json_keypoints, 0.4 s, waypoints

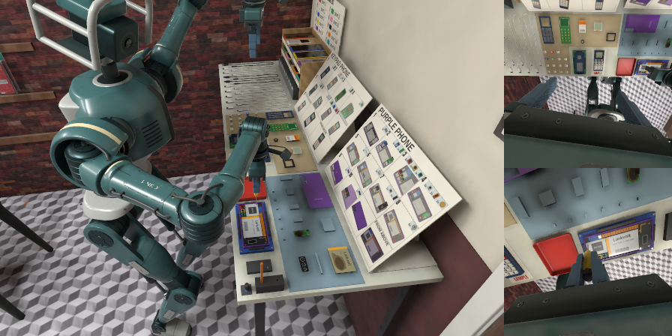R 413 -58 96, 0 0 -100, 16 -99 0, 13. L 381 263 401, 0 0 -100, 0 -100 0, 110. Base. Camera 488 -760 776, -9 75 -65, 99 11 -2
{"right": {"points": [412.8, -58.0, 216.4, 410.1, -42.1, 96.4, 415.4, -74.4, 96.5]}, "left": {"points": [380.9, 263.3, 520.8, 381.0, 198.2, 400.9, 380.9, 328.2, 400.8]}, "base": [0.0, 0.0, 0.000]}

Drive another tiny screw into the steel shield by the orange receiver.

{"right": {"points": [412.7, -59.0, 212.4, 419.5, -52.3, 92.4, 405.4, -66.4, 92.4]}, "left": {"points": [381.4, 263.4, 520.4, 381.4, 198.3, 400.4, 381.4, 328.3, 400.3]}, "base": [0.1, 0.0, 0.000]}
